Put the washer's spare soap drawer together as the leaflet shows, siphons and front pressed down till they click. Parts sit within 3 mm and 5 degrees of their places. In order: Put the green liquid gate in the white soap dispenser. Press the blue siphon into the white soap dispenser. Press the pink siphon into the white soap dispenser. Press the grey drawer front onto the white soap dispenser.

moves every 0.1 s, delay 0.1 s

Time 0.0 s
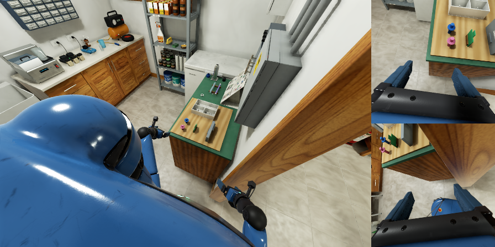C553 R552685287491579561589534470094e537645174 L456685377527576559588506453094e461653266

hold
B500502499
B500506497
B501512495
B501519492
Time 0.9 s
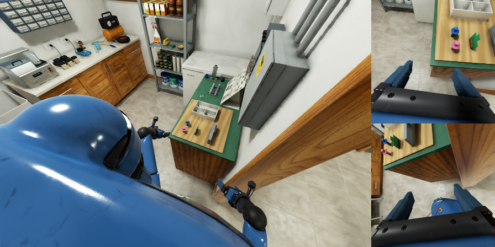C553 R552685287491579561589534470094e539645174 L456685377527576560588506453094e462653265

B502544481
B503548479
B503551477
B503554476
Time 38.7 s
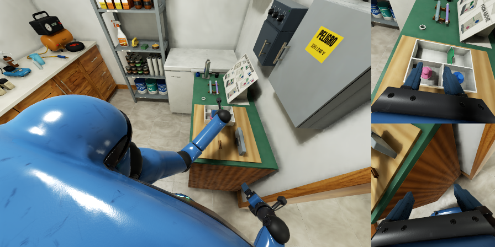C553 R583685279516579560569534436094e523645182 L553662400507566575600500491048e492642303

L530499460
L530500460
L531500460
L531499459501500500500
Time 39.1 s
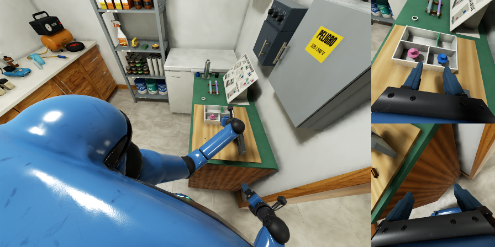C553 R583685279516579560569534436094e523645182 L566662383507566575600500491048e496642297

L530499459
L530500460
L529500462
L524500468
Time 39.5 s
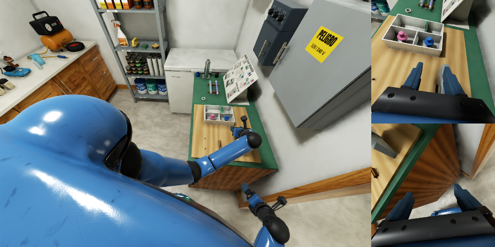C553 R583685279516579560569534436094e523645182 L579661364507565576600500491048e503640291

L517499477
L508499489
L502500498
hold
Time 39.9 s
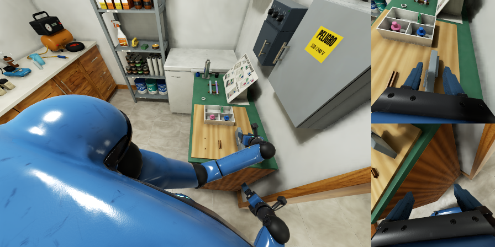C553 R583685279516579560569534436094e523645182 L587661354507565575600500491048e507638288

hold
hold
L500510500
L501520500501500501500
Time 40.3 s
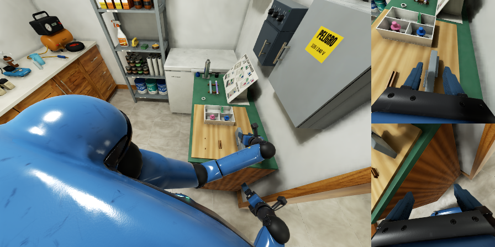C553 R583685279516579560569534436094e523645182 L587662354507565575600500491048e507638288

L501524500501499501500
L501522500501499500500
L500513499
L499504499
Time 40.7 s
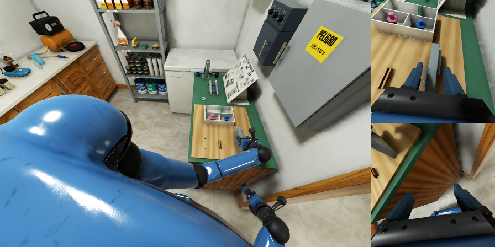C553 R583685279516579560569534436094e523645182 L587672354505564576600501492048e507638287

hold
L500500500
L500500500500500500460
L500500500500500500460
R500500500 L500500500500500500460
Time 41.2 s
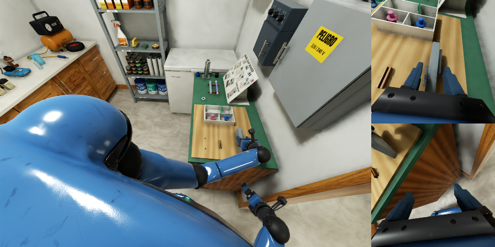C553 R583685279516579560569534436094e523645182 L587672354506564576600501492048e507638287

hold
L500499500500500500461
hold
L500497500
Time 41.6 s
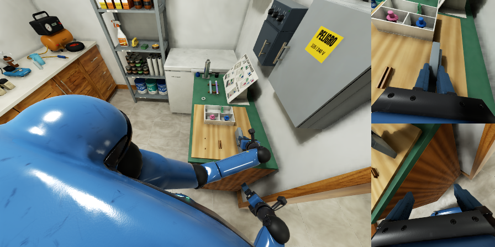C553 R583685279516579560569534436094e523645182 L587672354506564576600501492021e507638287

L500485500
L499472500
L496462504
L490460511500500500500
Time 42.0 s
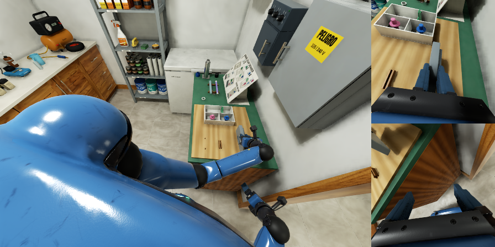C553 R583685279516579560569534436094e523645182 L587666354506564576600501492021e507638287

L480470521
L471484530499500500500
L467493536
L465497538499500500500
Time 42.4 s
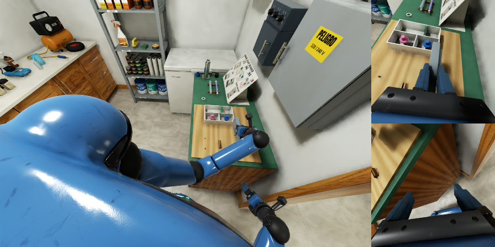C553 R583685279516579560569534436094e523645182 L577653365506566575600500491021e504639291

L464499538499500500500
L464500537499500500500
L465500537499500500500
L464500538499500500500
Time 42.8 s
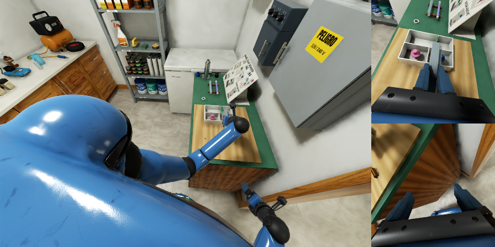C553 R583685279516579560569534436094e523645182 L562653382507567574600500491021e496642297

L464499538499500500500
L464499538498500500500
L465499538
L465499537499500501500
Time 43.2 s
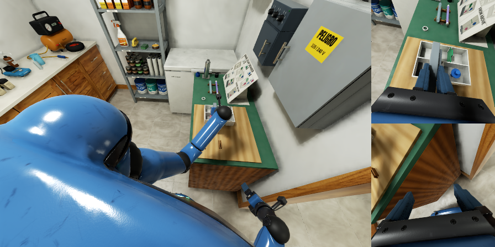C553 R583685279516579560569534436094e523645182 L546653399507569572600500491021e490643303

L466499536
L467501534499500500500
L475506526
L486512517499500500500
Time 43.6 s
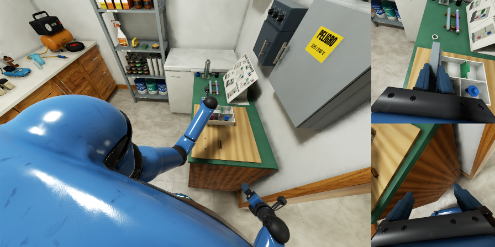C553 R583685279516579560569534436094e523645182 L531653414507570571600500491021e486641311

L496520507
L502524501
L503516499
L502504499
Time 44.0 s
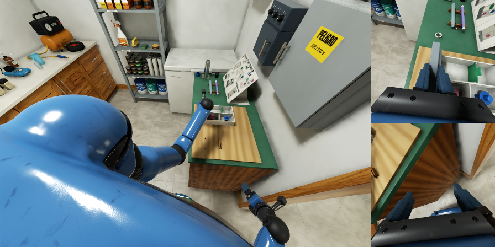C553 R583685279516579560569534436094e523645182 L530663418506571570600500491021e484641312

hold
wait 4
L499499500
hold
hold
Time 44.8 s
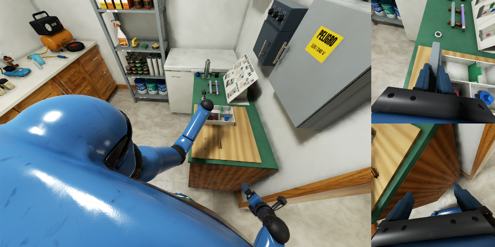C553 R583685279516579560569534436094e523645182 L530663418506571570600500491021e484641312

hold
L501500499
L503502499501500500500
L503503499
L503502499
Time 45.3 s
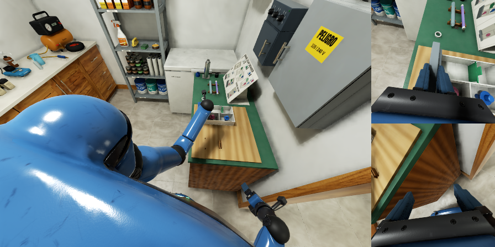C553 R583685279516579560569534436094e523645182 L531663417506571571600500491021e484641311

L502502499
L501503500
L501503500
L501501501
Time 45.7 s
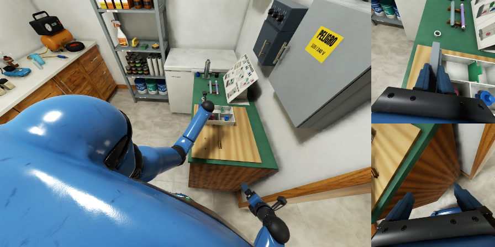C553 R583685279516579560569534436094e523645182 L531665417506570571600500491021e484641311

L501500502
L500500502
L500501501
L500503500502500500500
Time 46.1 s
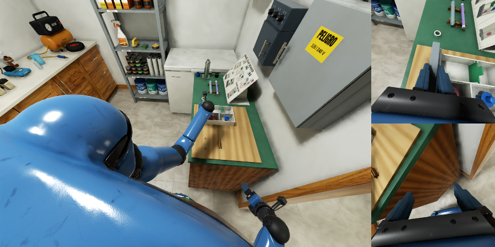C553 R583685279516579560569534436094e523645182 L532665418506570571600500491021e484641311

L500504499503500499500
L500504498503500499500
L500503498504500500500
L500504498504500500500
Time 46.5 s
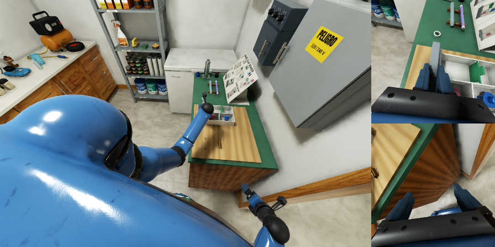C553 R583685279516579560569534436094e523645182 L532667418507568573600500491021e484642310

L500504498504500500500
L500505499
L500505499
L500505499
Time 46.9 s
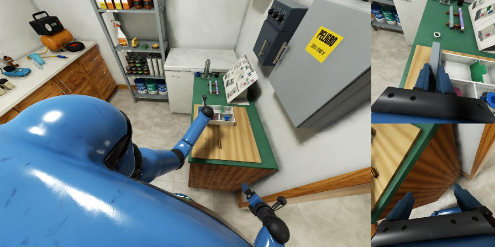C553 R583685279516579560569534436094e523645182 L532669417507564576600500491021e483643307

L500505500
L500505500
L499504500
L499505499
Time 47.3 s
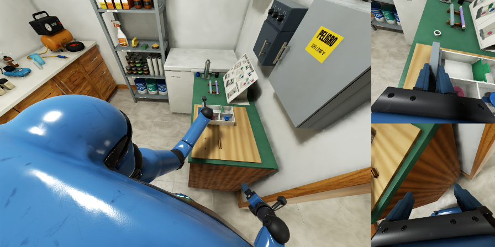C553 R583685279516579560569534436094e523645182 L532672417507564576600500491021e482644307

L500506499
L500509500500500500500
L500511500
L500513500
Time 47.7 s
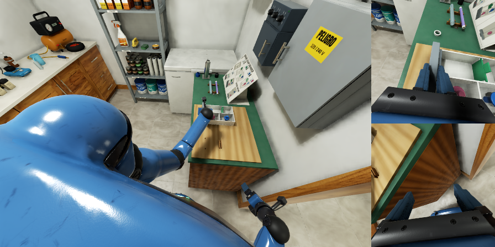C553 R583685279516579560569534436094e523645182 L532672418507563577600500491021e483644308

L500515499
L499518499
L501502502499500500500
L500502501
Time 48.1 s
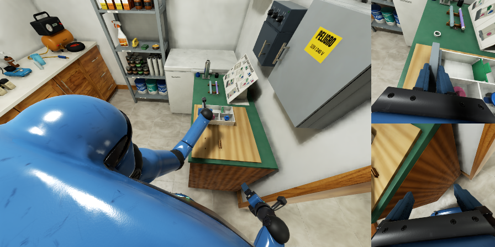C553 R583685279516578560569534437094e523645183 L532672419507562578600500491021e483644308

hold
hold
hold
hold
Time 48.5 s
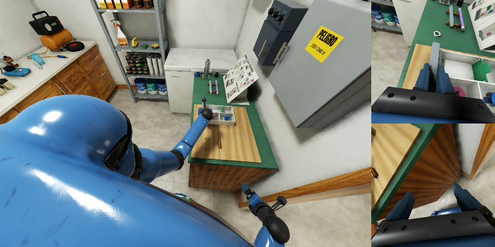C553 R583685279516579560569534436094e523645182 L532672418508562578600500490021e482644307

L499502499498500500537
L499502498
L499502498498500501500
hold
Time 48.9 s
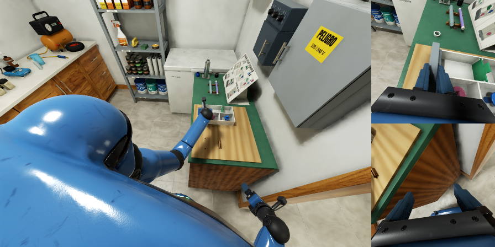C553 R583685279516579560569534436094e523645182 L532672418508562578600500490021e482644307

hold
hold
hold
hold
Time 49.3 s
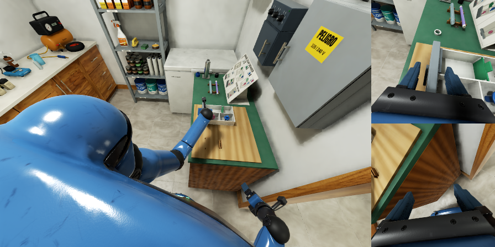C553 R583685279516579560569534436094e523645182 L531673417507564577600500490058e482644307

L500498500
L500489498
L500479495
L499470489
L498465483
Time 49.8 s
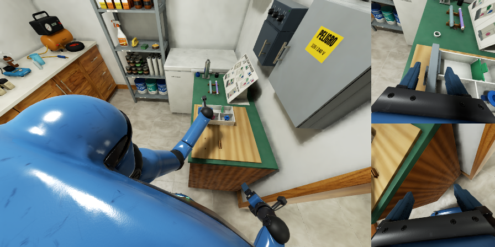C553 R583685279516579560569534436094e523645182 L532668416507564577600500490058e482644306

L498470474
L497477465
L497481462
L497483463
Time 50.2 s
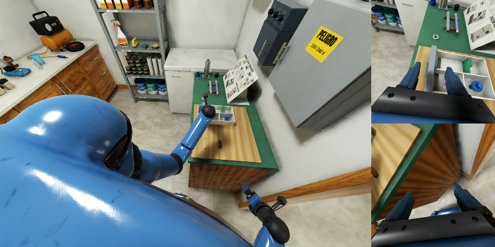C553 R583685279516579560569534436094e523645182 L531655405507564577600500490058e480646301

L497486468
L498491476
L499495487
hold
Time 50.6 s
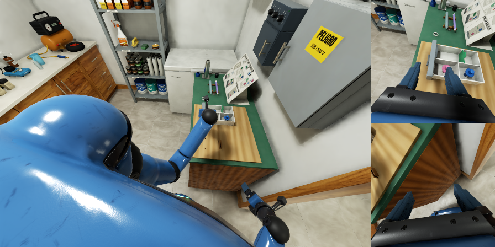C553 R583685279516579560569534436094e523645182 L529649391507564577600500490058e478649294

hold
hold
hold
hold
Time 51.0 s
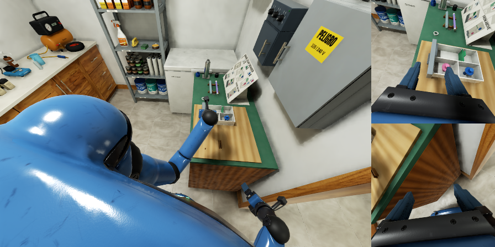C553 R583685279516579560569534436094e523645182 L529648390507564577600500490058e478649294

hold
hold
hold
hold
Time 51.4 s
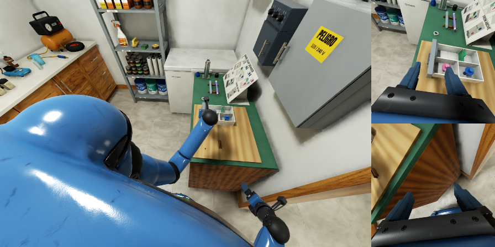C553 R583685279516579560569534436094e523645182 L529648390507564577600500490058e478649294

hold
hold
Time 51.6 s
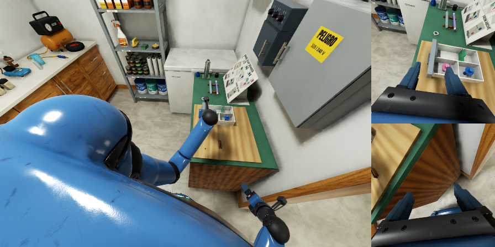C553 R583685279516579560569534436094e523645182 L529648390507564577600500490058e478649294

hold
hold
R500500500
done
